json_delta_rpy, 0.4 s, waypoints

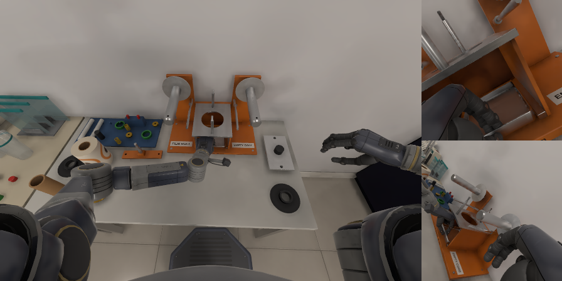R 348 -362 261, 31 35 -88, 59 66 47, 30, tips 14 25 124, 23 70 125, 6 69 126, -10 40 66, -22 39 60. L 528 -7 29, 41 -19 -89, -91 1 -42, 0, tips 16 -40 124, 23 -53 126, 7 -53 125, -10 -43 56, -22 -42 51. Base. Head 0 54. Camera 105 -1 670, 58 0 -81, 0 -100 0

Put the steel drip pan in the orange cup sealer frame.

{"right": {"position": {"x": 0.3, "y": 0.0, "z": -0.3}, "thumb": {"thumb_x": 0.0, "thumb_y": 0.1, "thumb_z": 0.0}, "index": {"index_x": 0.1, "index_y": 0.3, "index_z": -0.4}, "middle": {"middle_x": 0.3, "middle_y": 0.5, "middle_z": -0.3}, "ring": {"ring_x": -0.1, "ring_y": 0.2, "ring_z": 0.1}, "little": {"little_x": 0.2, "little_y": -0.1, "little_z": 0.0}}, "left": {"position": {"x": 11.6, "y": 0.4, "z": -0.7}, "rotation": {"roll": 0.0, "pitch": -0.1, "yaw": 0.0}, "thumb": {"thumb_x": 2.5, "thumb_y": -17.4, "thumb_z": -6.9}, "index": {"index_x": -1.5, "index_y": 10.8, "index_z": -4.0}, "middle": {"middle_x": -1.8, "middle_y": 6.9, "middle_z": -4.1}, "ring": {"ring_x": -0.2, "ring_y": 0.2, "ring_z": -0.1}, "little": {"little_x": 0.3, "little_y": 0.0, "little_z": -0.1}}, "base": {"forward": 0.2, "left": 0.0, "turn_left": 0.0}}
